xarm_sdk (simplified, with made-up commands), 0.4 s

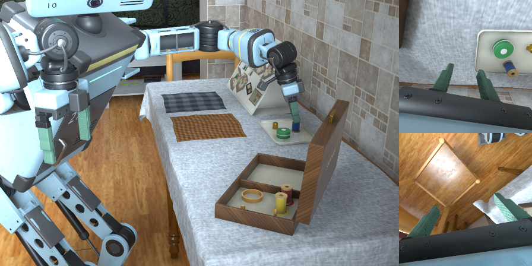R 304 -376 280, 0 0 -100, 0 100 0, 110. L 632 388 117, 25 8 -96, -31 95 0, 48. Base. Camera 846 -1114 658, -32 87 -37, 94 34 -1
right.set_servo_cartesian([303.7, -375.8, 280.0, 180.0, 0.0, 180.0])
right.set_gripper_position(850)
left.set_servo_cartesian([631.7, 387.6, 116.9, 179.7, 15.4, -162.3])
left.set_gripper_position(368)
base.move(0.0, 0.0, 0.0)

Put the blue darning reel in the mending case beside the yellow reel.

right.set_servo_cartesian([303.7, -375.8, 280.1, 180.0, 0.0, 179.9])
left.set_servo_cartesian([621.6, 488.9, 118.7, 179.8, 15.9, -149.6])
